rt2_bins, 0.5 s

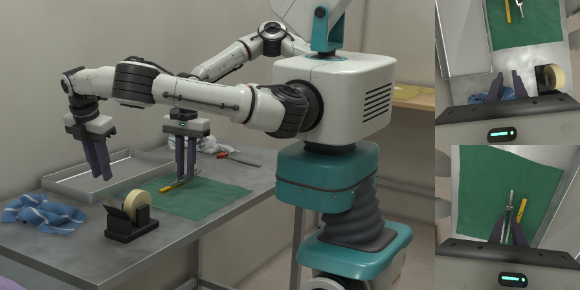R 467 19 871, 0 0 -100, 99 12 0, 22. L 533 285 928, 0 -29 -96, -100 -1 0, 26. Base. Camera -536 1354 1446, 53 -80 -28, -82 -56 3

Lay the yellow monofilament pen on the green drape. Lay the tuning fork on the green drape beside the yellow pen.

0 128 137 108 129 128 111 225 129 133 129 124 128 128 204 128 128 128
